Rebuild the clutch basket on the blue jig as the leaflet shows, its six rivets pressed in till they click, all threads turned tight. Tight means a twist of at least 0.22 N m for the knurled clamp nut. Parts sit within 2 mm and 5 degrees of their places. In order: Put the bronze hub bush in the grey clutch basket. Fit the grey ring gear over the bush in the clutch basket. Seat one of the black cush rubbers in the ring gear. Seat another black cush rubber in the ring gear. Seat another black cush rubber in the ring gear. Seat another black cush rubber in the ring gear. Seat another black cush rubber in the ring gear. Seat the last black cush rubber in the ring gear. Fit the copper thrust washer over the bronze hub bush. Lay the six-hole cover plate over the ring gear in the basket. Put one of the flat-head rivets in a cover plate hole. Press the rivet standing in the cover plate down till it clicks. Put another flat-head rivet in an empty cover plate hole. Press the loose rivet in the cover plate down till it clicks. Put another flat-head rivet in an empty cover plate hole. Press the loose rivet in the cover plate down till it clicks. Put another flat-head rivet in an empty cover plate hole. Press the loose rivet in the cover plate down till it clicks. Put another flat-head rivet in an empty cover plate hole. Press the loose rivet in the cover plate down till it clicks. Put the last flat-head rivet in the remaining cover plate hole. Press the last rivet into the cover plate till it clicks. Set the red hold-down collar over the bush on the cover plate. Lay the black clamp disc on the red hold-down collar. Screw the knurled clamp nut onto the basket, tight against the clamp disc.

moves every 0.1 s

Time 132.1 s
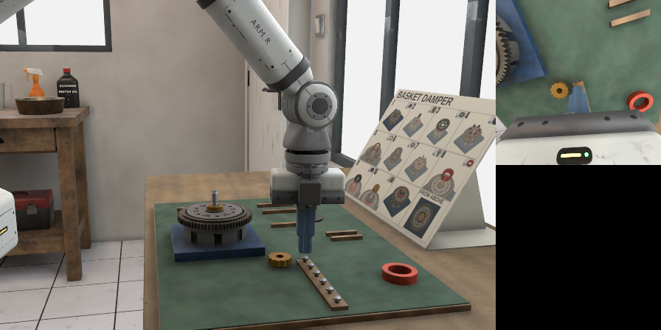C513 R522575441500600500600500503000e459453421

R488478505
hold
R498498501
hold
hold
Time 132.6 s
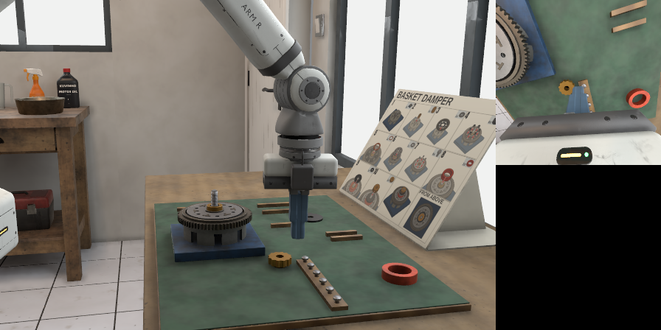C513 R520571442500600500600500503000e455448421

R500496500
R502495499500500500516
R506500497
R509508495
R508511496
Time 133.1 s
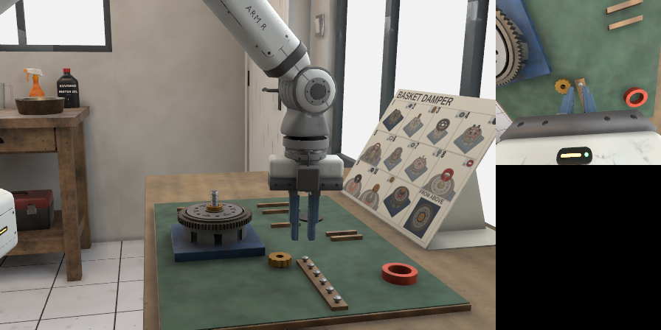C513 R522572441500600500600500503016e456450420

R504508499
R500504500
hold
hold
hold
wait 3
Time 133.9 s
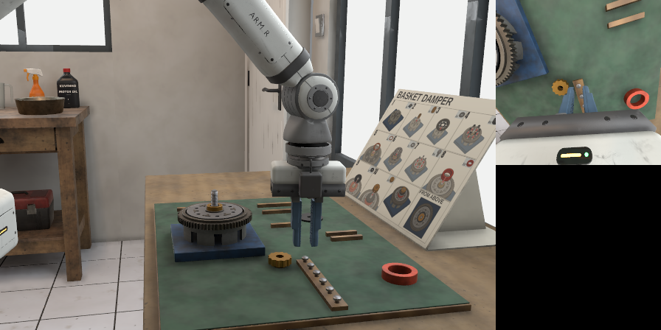C513 R523573440500600500600500503016e458451420

R500505500
R500511500
R500514500
R500513500
R500507500
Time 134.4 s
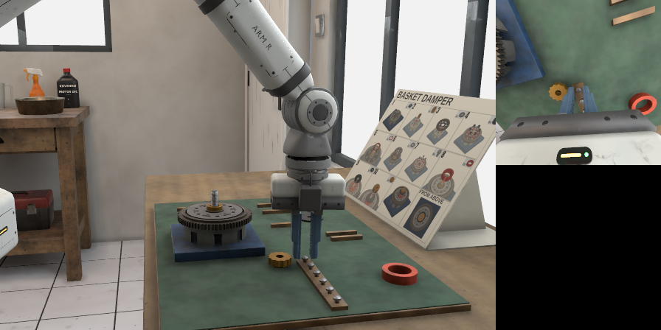C513 R523579441500600500600500503016e460454421

R500502500
hold
R500500500500500500484
hold
hold
hold
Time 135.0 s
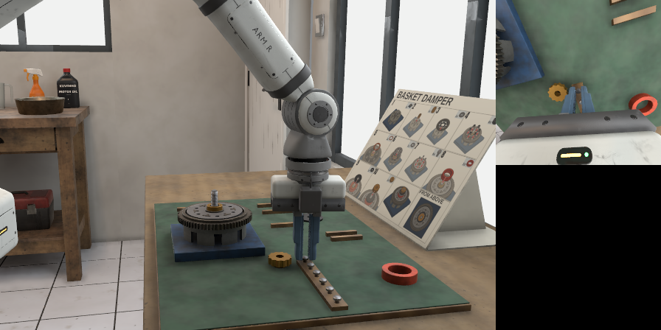C513 R523579441500600500600500503010e460455421

hold
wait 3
R499493500
R498486501
R491477504
R484472506
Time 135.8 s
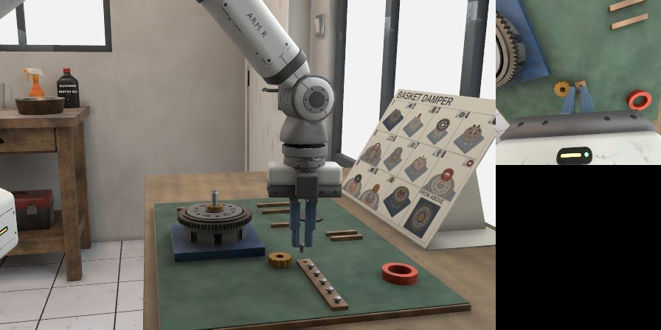C513 R521572442500600500600500503010e457451421

R481476507500503500500
R483485506500508501500
R486492506500513501500
R488494505500517500500
R488494505500519500500
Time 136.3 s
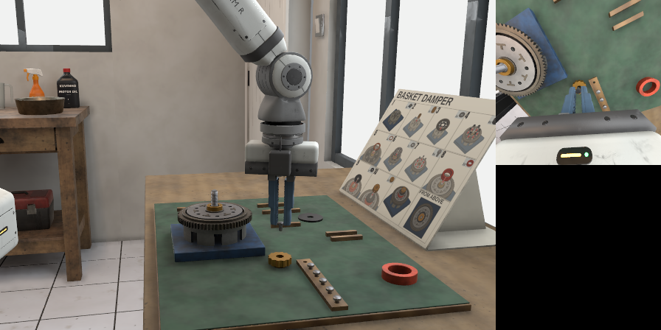C513 R512565445500600500598500482010e450443421

R488494505500519500500
R488495505500519501500
R488495505500519500500
R488495505500519500500
R488495505500519500500
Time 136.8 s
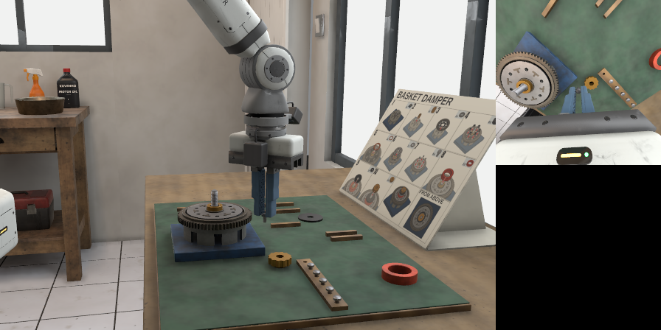C513 R506563447500600500586500449010e445439422

R488495504500519500500
R487496504500519500500
R487496505500519500500
R488496506500519501500
R488496505500519501500
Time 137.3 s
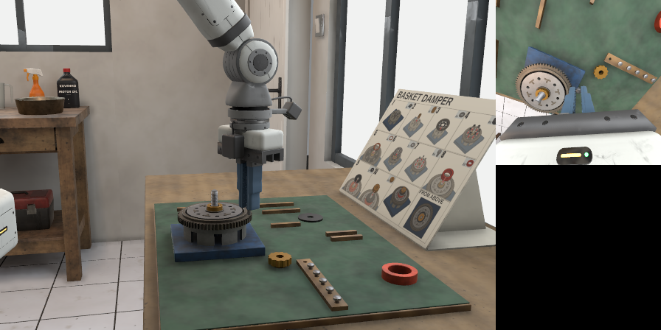C513 R500561450500600500563500422010e441436423

R487496504500519500500
R487496505500519500500
R487496506500519500500
R488498505500520500500
R488498505500519500500
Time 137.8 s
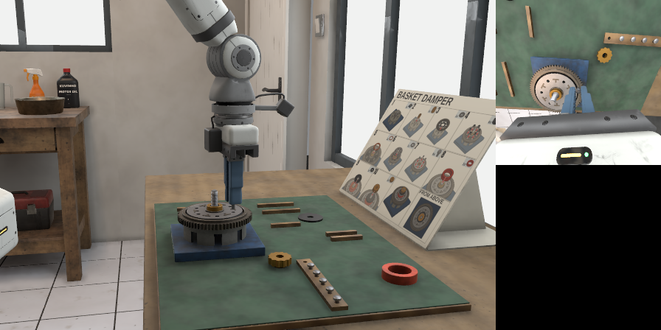C513 R493559452500600500532500405010e436433424

R484499506500514500500
R483502507500509500500
R487507505
R493511503
R497509501
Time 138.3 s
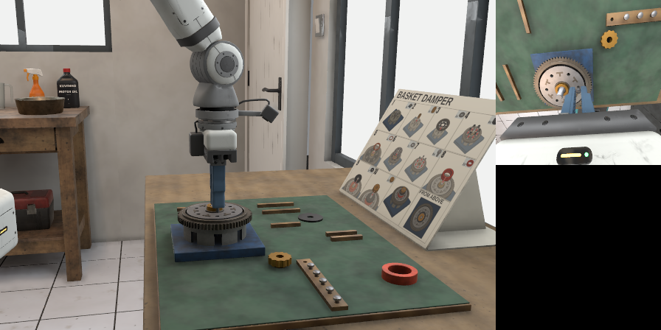C513 R487562455500600500521500402010e434432425

hold
hold
hold
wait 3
R500502500
R500505500
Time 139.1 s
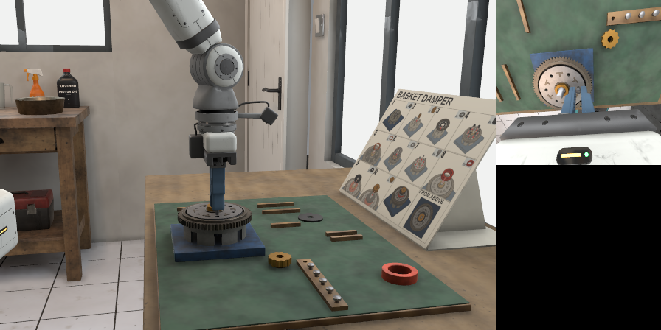C513 R487563455500600500521500402010e435433426

R500508500
R500509500
R500510500
R500510500
hold
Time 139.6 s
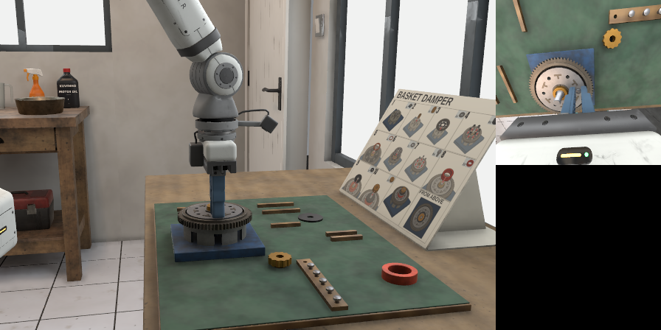C513 R487566455500600500521500402010e437434427

hold
R500502500
R499497500
R499496500
hold
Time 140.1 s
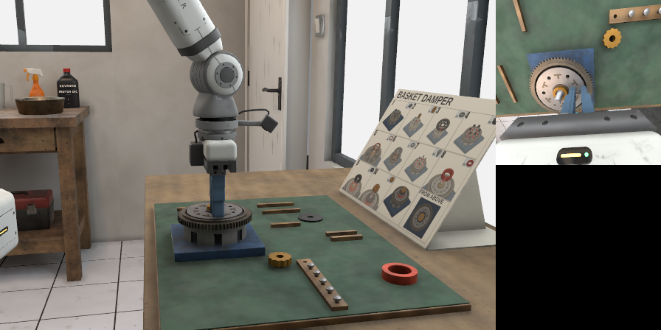C513 R487566455500600500521500402010e436434426

hold
hold
R500500500500501500500
hold
hold
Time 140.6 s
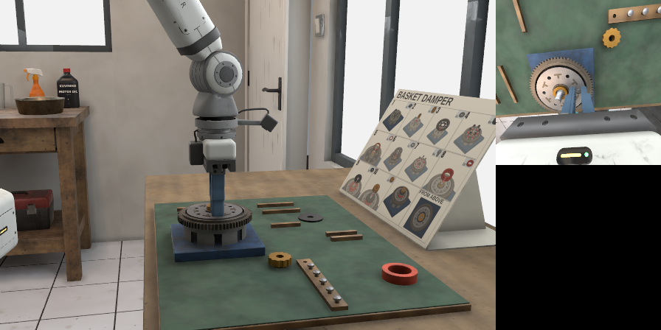C513 R487565455500600500520500402010e436434427

R500497500
R500494500
R500492500
R500493500
R500496500
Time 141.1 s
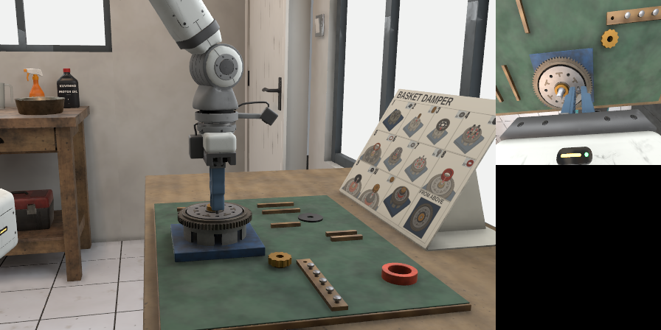C513 R487563455500600500520500402010e435433426

hold
hold
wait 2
R500503500
R500506500
R500507500
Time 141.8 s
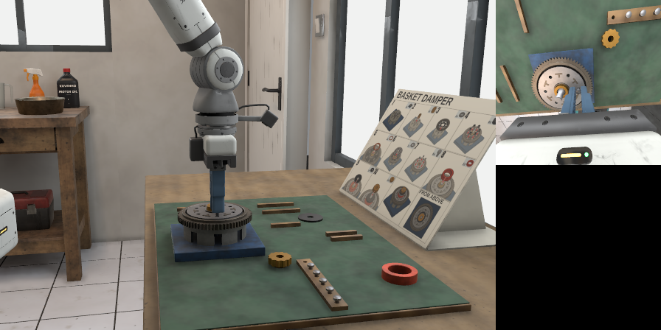C513 R487564455500600500520500402010e435433426

R500507500
hold
R500502500500500500510
R500500500500500500505
hold
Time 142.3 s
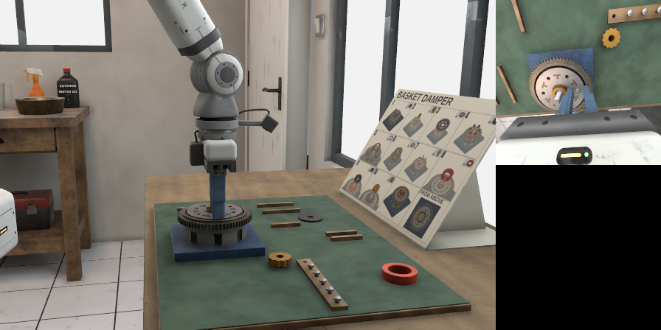C513 R487566454500600500520500402019e436434427

hold
hold
hold
hold
R500497500
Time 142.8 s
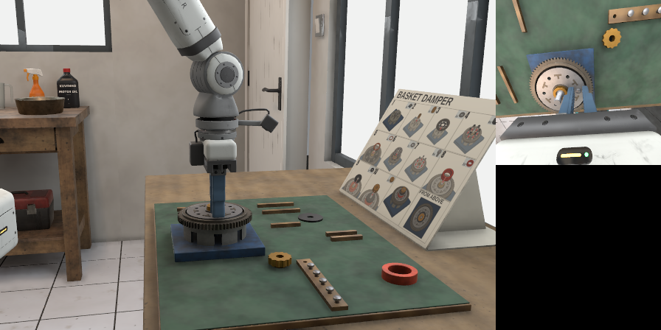C513 R487566455500600500520500402015e436434427

R500494500
hold
hold
hold
R500500500500500500492
hold
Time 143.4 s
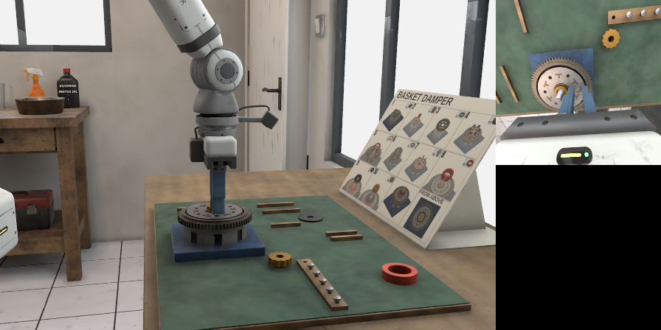C513 R487564455500600500520500402015e436433426

hold
hold
hold
hold
R499503500
R499509500
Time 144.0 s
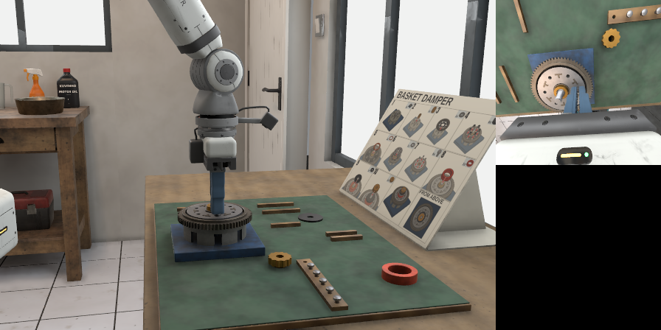C513 R487565455500600500520500402004e436434426

R500510500
hold
R500505500
R500500500
R500497500500500500511
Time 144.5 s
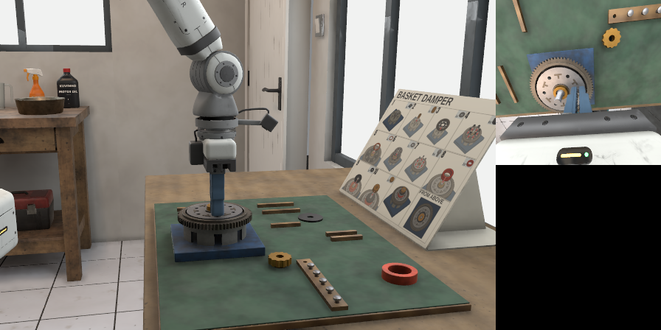C513 R487565455500600500520500402004e436434427

hold
hold
hold
hold
hold
R500501500
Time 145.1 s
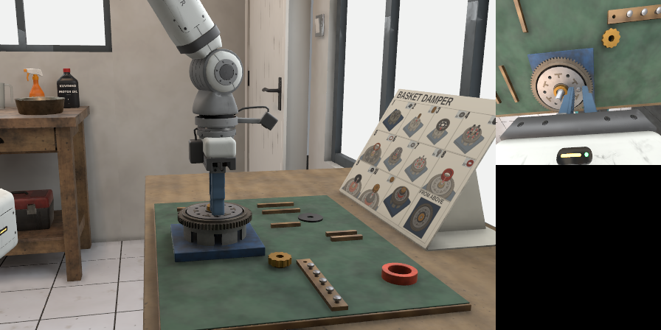C513 R487565455500600500520500402015e436434426

R500504500
R500504500
R500502500
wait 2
R500500500500500500485
hold
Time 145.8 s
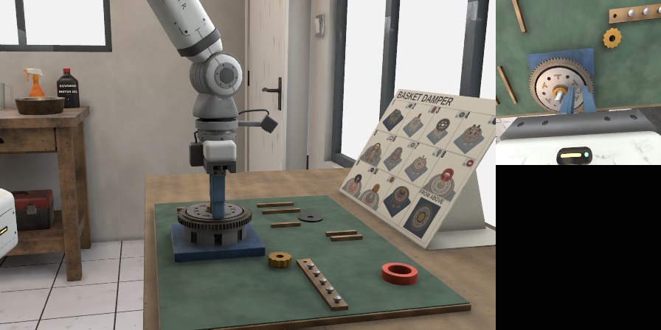C513 R487566455500600500520500402015e436434427

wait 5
R500498500
R500497500
hold
hold
hold
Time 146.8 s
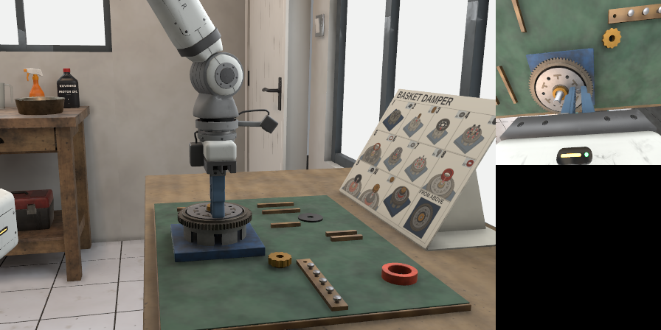C513 R487566454500600500520500402010e436434427

hold
hold
R500498500500500500510
R500498500500500500506
hold
R499499500
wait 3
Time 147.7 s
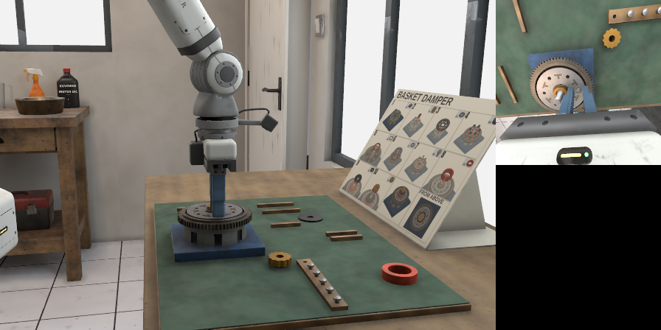C513 R487565455500600500520500402016e436434427

R500493500
R502487499
R510486494
R519490488500498500504
R522496487500492500500
